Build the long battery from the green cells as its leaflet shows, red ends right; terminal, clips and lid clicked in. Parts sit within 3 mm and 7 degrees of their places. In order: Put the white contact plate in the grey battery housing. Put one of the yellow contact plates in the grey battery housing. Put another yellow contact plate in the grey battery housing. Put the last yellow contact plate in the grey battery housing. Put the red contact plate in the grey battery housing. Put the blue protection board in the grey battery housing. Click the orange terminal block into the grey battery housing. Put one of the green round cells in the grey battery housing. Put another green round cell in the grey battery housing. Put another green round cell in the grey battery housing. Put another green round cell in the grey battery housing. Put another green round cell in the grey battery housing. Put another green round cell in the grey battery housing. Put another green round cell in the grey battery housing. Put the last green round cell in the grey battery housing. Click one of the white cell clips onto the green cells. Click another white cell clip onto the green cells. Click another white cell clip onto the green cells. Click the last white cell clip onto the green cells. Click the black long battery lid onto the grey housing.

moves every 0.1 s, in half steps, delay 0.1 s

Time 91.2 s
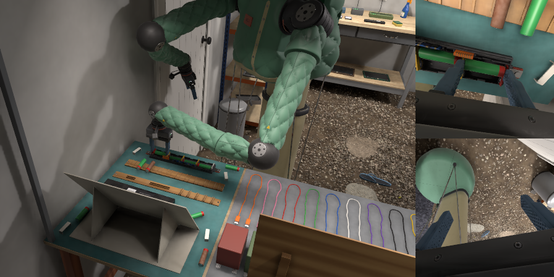C534 R490731702524596515465495593110e451611592 L456743573500600500406500534063e559682500

L502502501500498500516
L502498501
hold
L501498502
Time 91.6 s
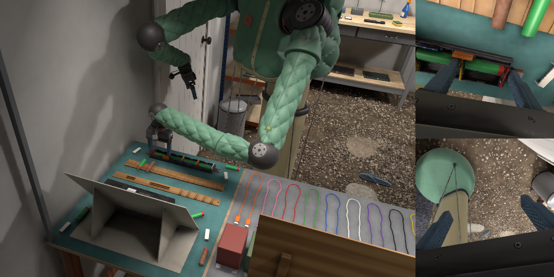C534 R490731702524596515465495593110e451611592 L456744573500600500406500533079e559683500

hold
hold
L501484502
L500472500500504500500e486486492
L493464494500516500500
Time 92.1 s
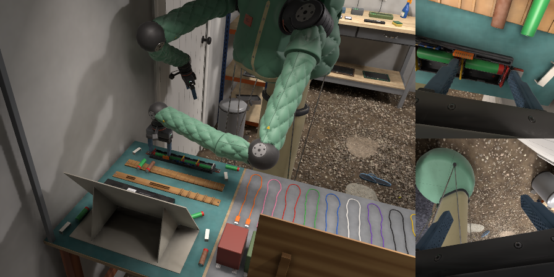C534 R490731702524596515465495593110e451611592 L456742573500600500406500533079e559683500

L487468488500532500500
L478474480500556500500
L472484472500572500500
L467490467500582500500e460444473
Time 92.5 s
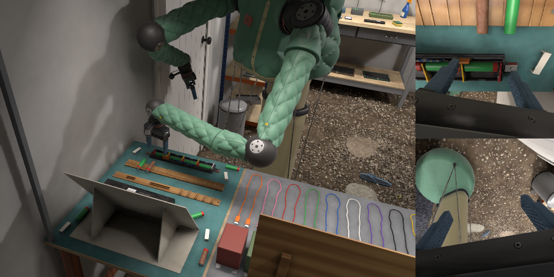C534 R490731702524596515465495593110e450611592 L452737569500600500419500559079e555677496

L465494466500584500500e459444475
L465494466500584500500e462448478
L467496467500584500500e463452482
L467494467500584500500
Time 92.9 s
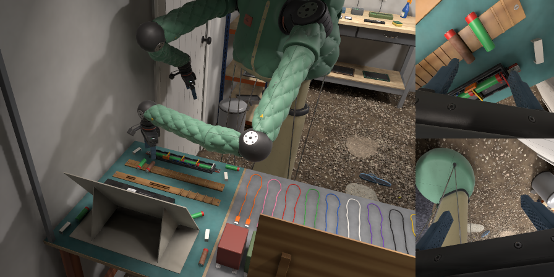C534 R490731701524596515465495593110e451611592 L445736562500600500466500594079e548666490

L469494467500582500500
L474496474500568500500
L480496480499554502500
L485496486499538502500
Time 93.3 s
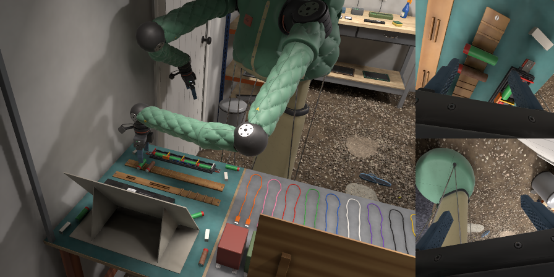C534 R490731701524596515465495593110e451611592 L439736556500600500519500598079e543658487

L492498492500524500500
hold
hold
hold
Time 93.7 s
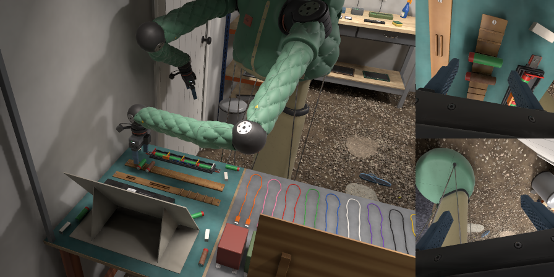C534 R490731701524596515465495593110e451611592 L437736554500600500533500594079e541655486

hold
L501516502
L501532504e490512516
L501540504e490514516
L499530502
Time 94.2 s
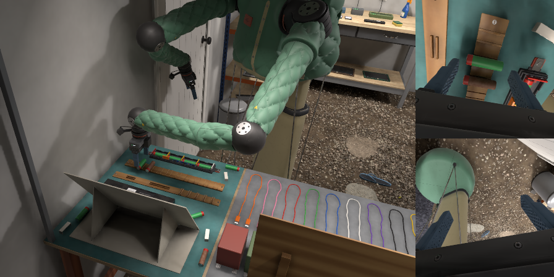C534 R490731701524596515465494593110e451611592 L437741554500600500533500594079e541656487

L501518502
hold
hold
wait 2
L501498502500500500460
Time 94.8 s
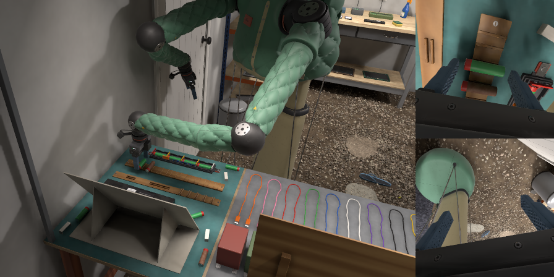C534 R490731702524596515465495593110e451612592 L437744554500600500533500594079e541658489

L501498502500500500460
L501496502500500500460
L501496502500502500490
L501496502500500500490
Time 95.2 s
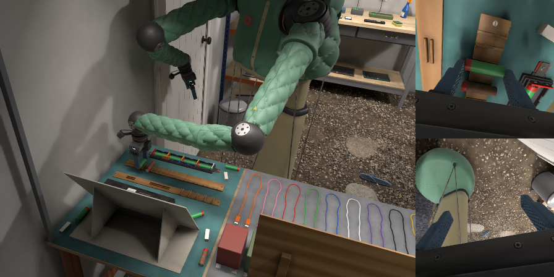C534 R490731701524596515465495593110e451612592 L437744554500600500533500594063e541658488

L502498501498500499490
hold
hold
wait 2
L501482502
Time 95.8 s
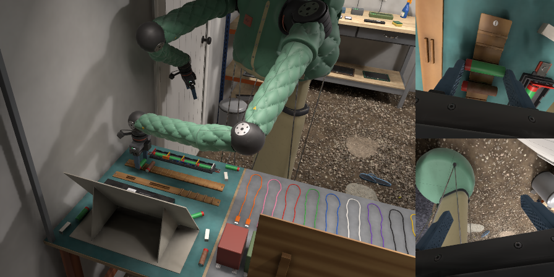C534 R490731702524596515465495593110e451612592 L437744554500600500533500594063e541658489

L503466503499502502500
L518452503499512502500
L538454504500524500500
L571464506500542500500
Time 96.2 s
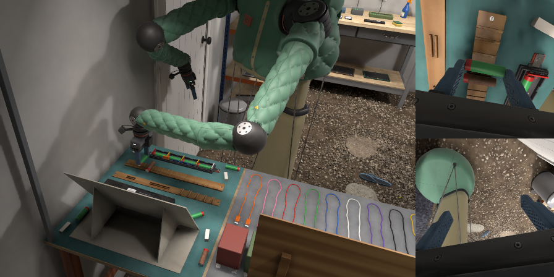C534 R490731702524596515465495593110e451612592 L441736554499600499541501591063e543654485

L597482509501558498500e544474460
L617494510501572498500e553472454
L626498510501578498500e555470455
L629502511501580498500e559472458
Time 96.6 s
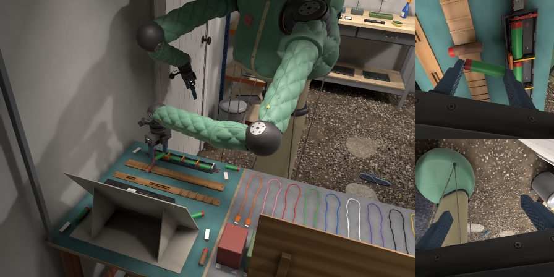C534 R490731701524596515465495593110e451611592 L460735556499600500574501567063e551650478

L625502512501578498500e555472463
L627504513501580498500e555472465
L623504512500578500500e552472468
L617502512500572500500e549472471
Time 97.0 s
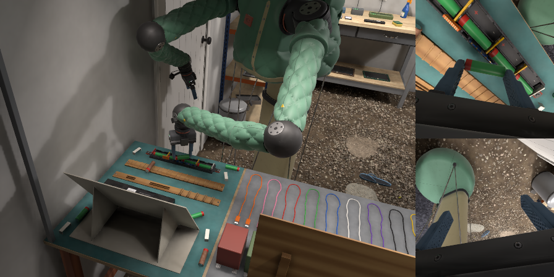C534 R490731701524596515465494593110e450611592 L486735558500600500598500517063e564644469

L601502510501562498500e539476477
L582504509501552498500e529482483
L564508507501540498500
L542510507500526500500
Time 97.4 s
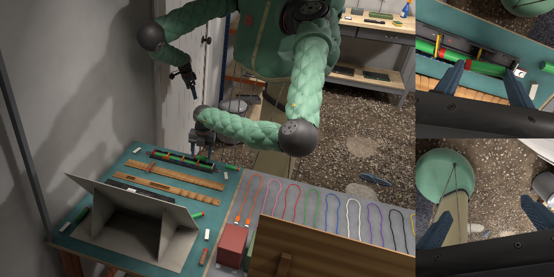C534 R490731701524596515465494593110e450611592 L505737559500600501597501476063e573639464

L524512504500514500500
L510506503500506500500
hold
hold
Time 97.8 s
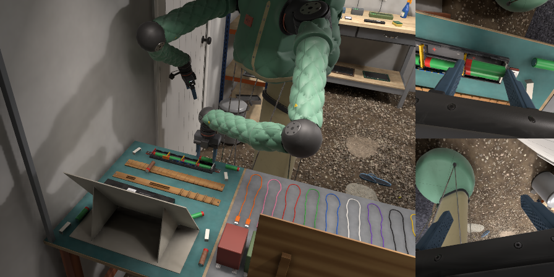C534 R490731701524596515465494593110e450611592 L509739560500600501594500466063e576639463

hold
L499508502498500499500
L499518502
L499522502
L501518502
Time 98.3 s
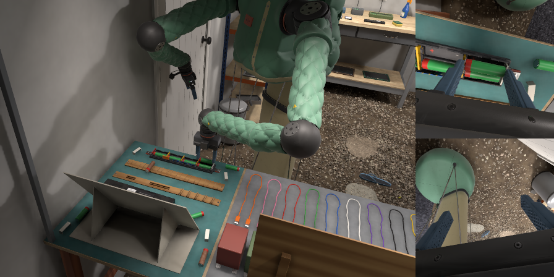C534 R490731701524596515465494593110e450611592 L509741560500600500594500466063e575640464

L501512502
L501502502498500499516
hold
hold
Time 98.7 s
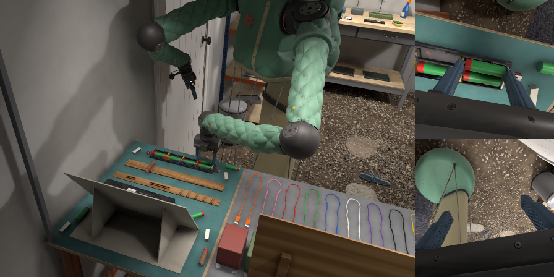C534 R490731701524596515465494593110e450611592 L509744560500600500594500466076e575641464

L499498502
hold
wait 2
L501484502
L506470502
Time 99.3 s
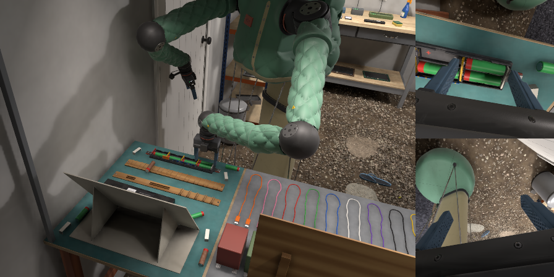C534 R490731701524596515465494593110e450611592 L509744560501600500594499466079e575641464

L527464499499498502500
L555468496
L589480490500498500500
L609490485501498498500e587478477
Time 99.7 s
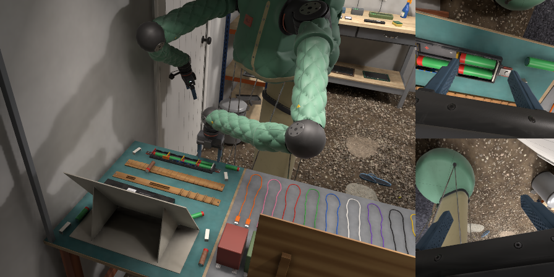C534 R490731701524596515465495593110e450611592 L514738559500600500594500467079e580638462

L609496485502496499500e589478482
L590498488
L559500495500498500500
L537500499
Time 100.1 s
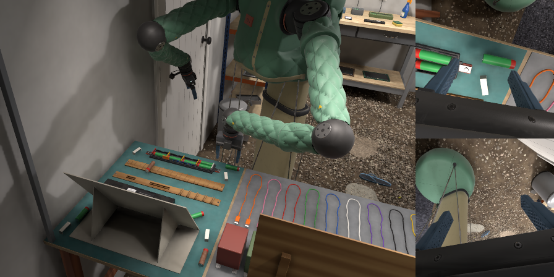C534 R490730701524596515465494593110e450611592 L535737556500600501595500469079e598635458

L516498500
hold
hold
hold
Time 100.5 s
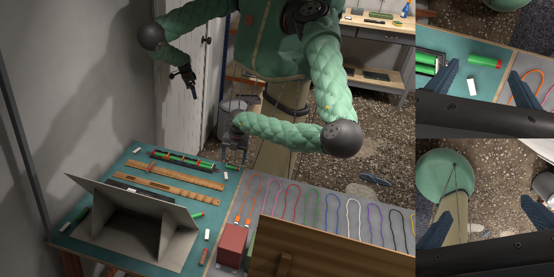C534 R490731702524596515465495593110e450611593 L540737555500600501595500469079e603634458

L502516501
L502536499
L502542499
L501534502
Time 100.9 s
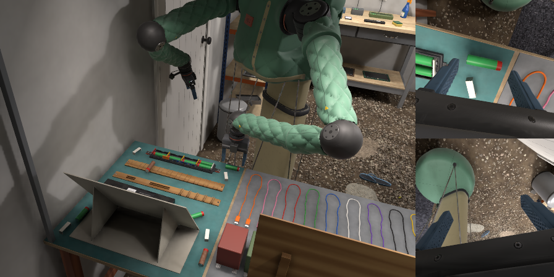C534 R490731701524596515465494593110e450611592 L540741555500600501595500470079e603636458

L499520502
L501504502
hold
hold
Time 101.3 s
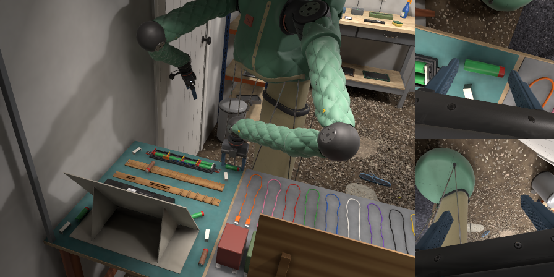C534 R490731701524596515465494593110e450611592 L540746554500600501595500469079e602638459

L501498502498500499460
L501498502498500499460
L499498502500500500460
L501498502500500500460
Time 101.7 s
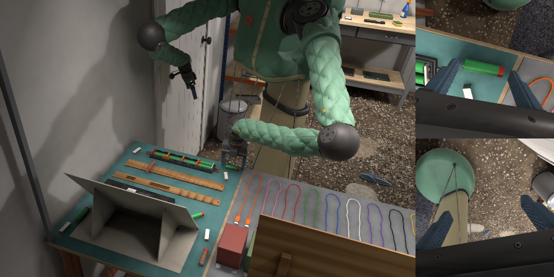C534 R490731701524596515465494593110e450611592 L540746554500600500595500469078e602638459

L501498502499500502490
L501498502499500502490
L501498502500500500490
hold
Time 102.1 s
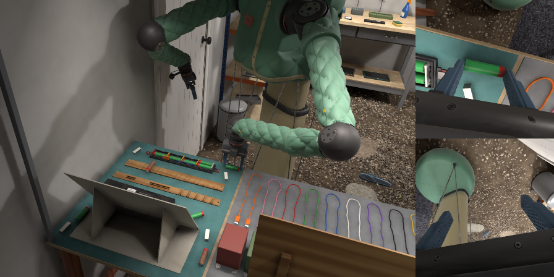C534 R490731701524596515465494593110e450611592 L540746554499600500595501470063e602638459

hold
hold
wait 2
L501482502
L499466504500498500500
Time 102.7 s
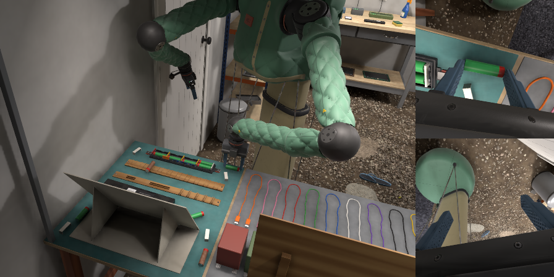C534 R490731701524596515465494593110e450611592 L540746554500600500595500469063e602638459

L493450504500484500500
L482444506500468500500e495484495
L470454511500446500500e487500501
L460474512498428499500e481520508
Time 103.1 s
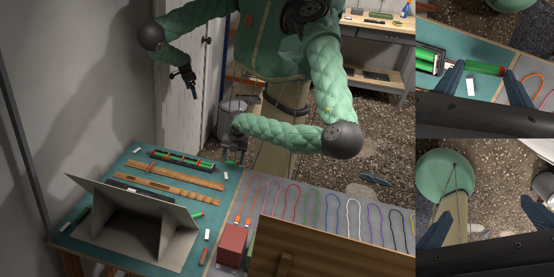C534 R490731701524596515465494593110e450611592 L539737555500600501598500480063e603635458

L457492514498418499500e482534514
L453498513498414499500
L455500515500412500500
L457500516499414502500
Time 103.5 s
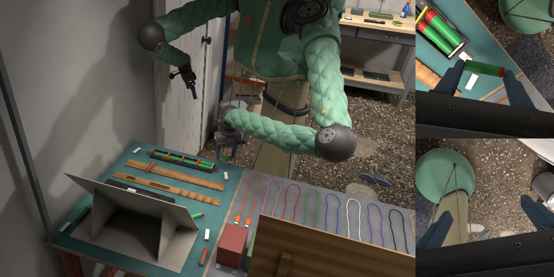C534 R490731701524596515465494593110e450611592 L530734557501600500594500535063e600641461

L455500513499414502500
L455500513498414499500e480540522
L453500513500412500500e477538523
L453500514499414502500
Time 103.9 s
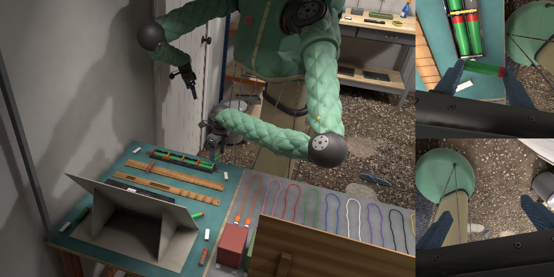C534 R490731701524596515465494593110e450611592 L520735559501600500557500582063e598651465

L455500515499414502500
L455500513498414499500
L455500513498412499500
L457500514500414500500e482542530
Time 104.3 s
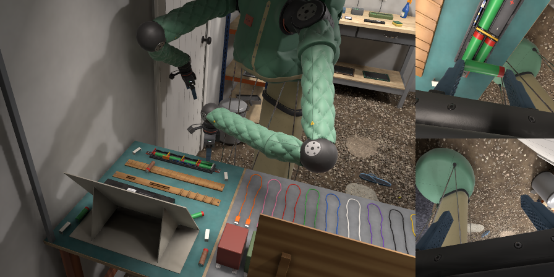C534 R490731701524596515465494593110e450611592 L511735561501600500498500600063e595660471

L457500514499416502500
L455500515499414502500
L455500515500416500500
L457502514500418500500e483546541
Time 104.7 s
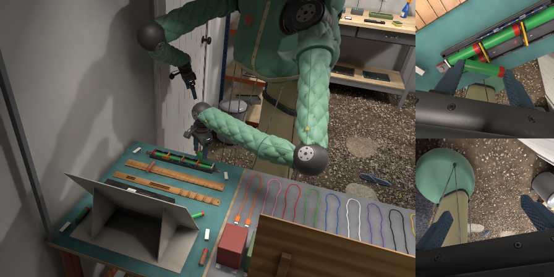C534 R490731701524596515465494593110e450611592 L501736563501600500441500581063e592670478

L464504511498430499500e485538535
L471508509498444499500e488534530
L481510508499464502500e492524523
L491514504499480502500
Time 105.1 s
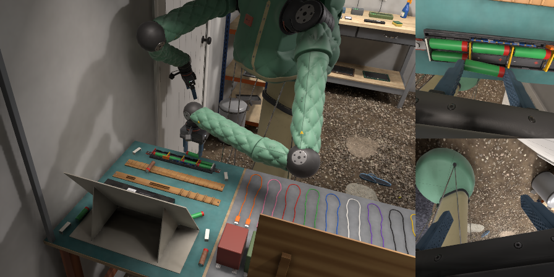C534 R490731701524596515465494593110e450611592 L493737565502600501409501542063e590678486

L497508503499492502500
hold
hold
hold
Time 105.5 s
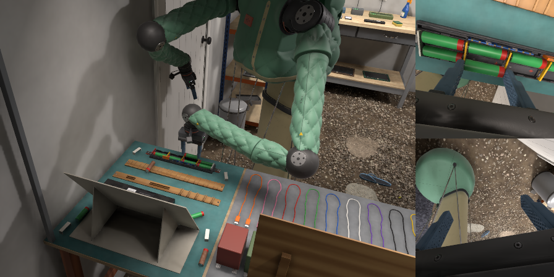C534 R490731701524596515465494593110e450611592 L492739566501600501406500533063e590680487

hold
hold
L499498504
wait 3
L502506501
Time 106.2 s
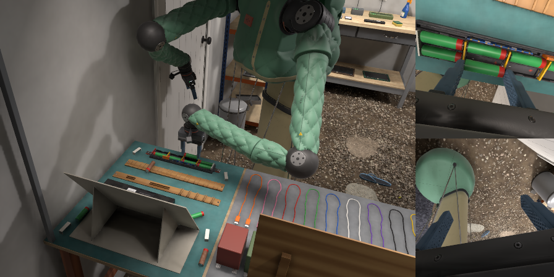C534 R490731701524596515465494593110e450611592 L492739566501600501406500533063e590681487

L502514501498500499500
L502518501
L501516502
L501510502499500502500
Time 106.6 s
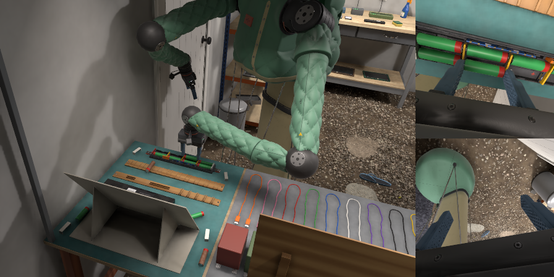C534 R490731701524596515465494593110e450611592 L492743565501600500406501533063e590681488

L501502502499500502516
L501498502
hold
hold
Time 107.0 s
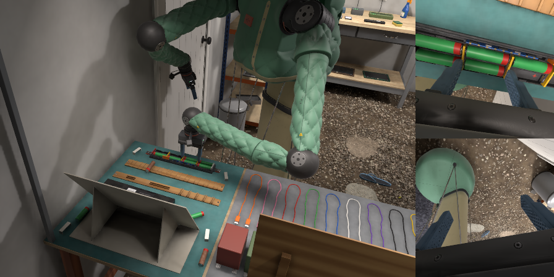C534 R490731701524596515465494593110e450611592 L492744566500600500406500533079e591682488

hold
hold
L501484502
L500470500500502500500
L502464486500512500500
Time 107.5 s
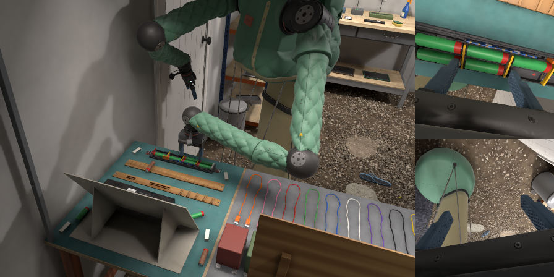C534 R490731701524596515465494593110e450611592 L492742566500600500406500533079e591681488

L504468468500528500500
L505478441500550500500e503442449
L507488419498566499500e509428440
L507494403498578499500e518422439
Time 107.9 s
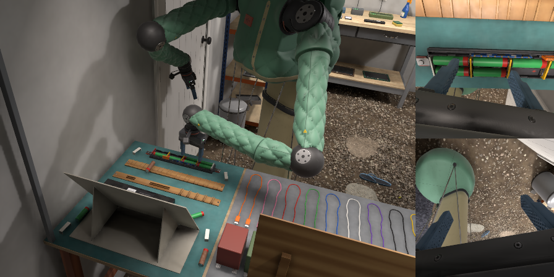C534 R490731701524596515465494593110e450611592 L493737557500600500417500556079e592675482

L510496399501584498500e523422444
L510498399501584498500e524424448
L509498395500586500500
L508498397500586500500
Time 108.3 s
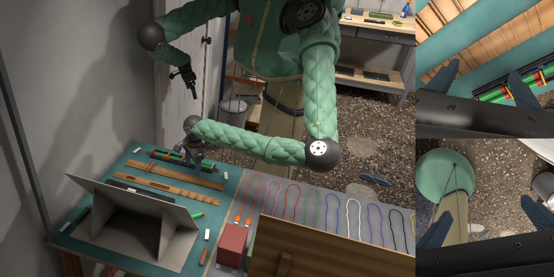C534 R490731701524596515465494593110e450611592 L495737535500600500463500593079e597658470

L508498397500586500500
L508498397500588500500
L509498395500588500500
L508498397500586500500e516448477
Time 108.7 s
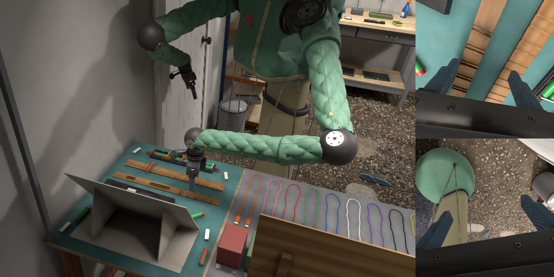C534 R490731701524596515465494593110e450611592 L496737513500600500524500597079e604645462

L508498397498584499500e513454481
L508496407498580499500e510460484
L508498415500574500500
L506498429500560500500
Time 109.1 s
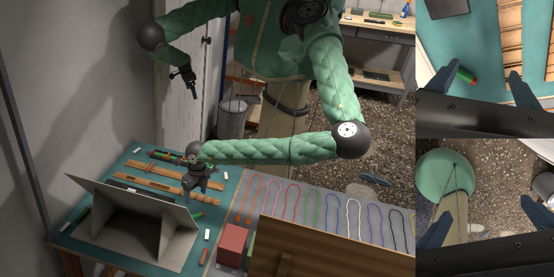C534 R490731701524596515465494593110e450612592 L498738493500600500574500568079e609634458

L506496446500546500500
L503496466500532500500
L502496478498520499500
hold
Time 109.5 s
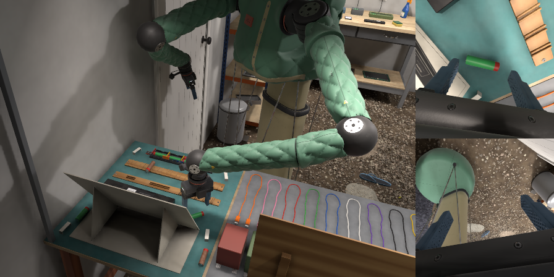C534 R490731701524596515465494593110e450612593 L499738482500600500590500543079e611630457

hold
hold
L503516503499500502500
L504534501
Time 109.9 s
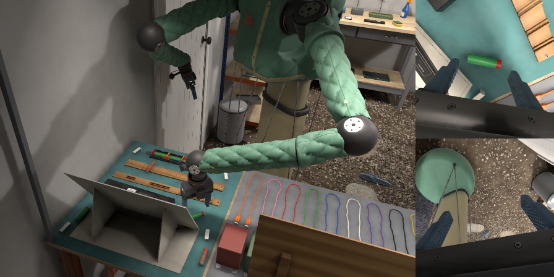C534 R490731701524596515465494593110e450612593 L499738481500600500591500541079e611630456

L504538501500498500500
L499530502
L499516504
hold
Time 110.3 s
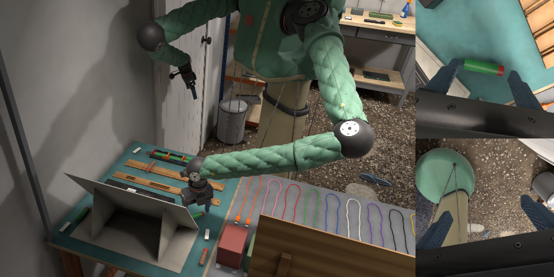C534 R490731701524596515465494593110e450611593 L499746481500600500591500541079e610633458

L501496502499500502500
hold
hold
L499496502500500500460
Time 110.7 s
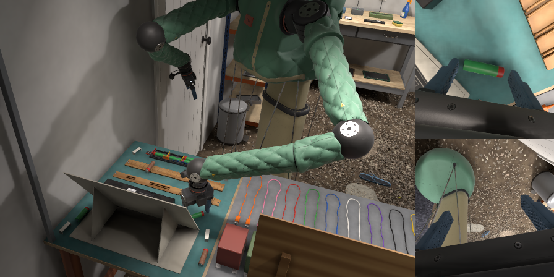C534 R490731701524596515465494593110e450612593 L499746481499600500591501541079e610633458

L499498502500500500460
L499498502500500500460
L501496502500500500460
L501496502500500500490
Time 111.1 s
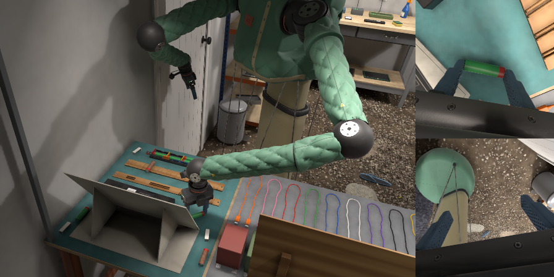C534 R490731701524596515465494593110e450612593 L499746481499600500591501541063e610633458

L501496502500500500490
L501496502500500500490
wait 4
L499482504
L498464506500498500500
L495446517500488500500e493484494
L492442537500474500500
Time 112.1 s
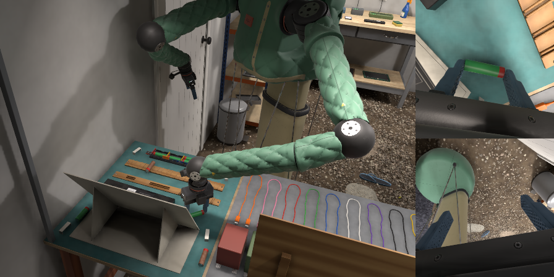C534 R490731701524596515465494593110e450612593 L499743481499600500591501542063e611632457

L485456566498452499500
L478474593499432498500
L471492612501420498500
L470498616500416500500
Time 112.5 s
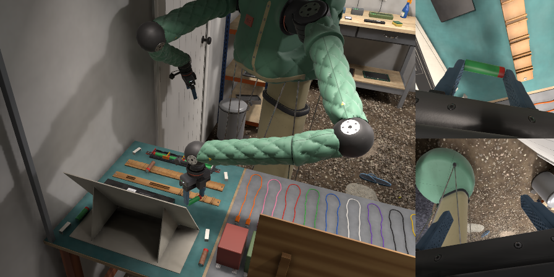C534 R490731702524596515465494593110e450612593 L496734493500600500573501568063e608633457

L470502620500414500500e441560526
L470500620500412500500e440562530
L470500616500414500500e439566536
L471500619500412500500e441574544
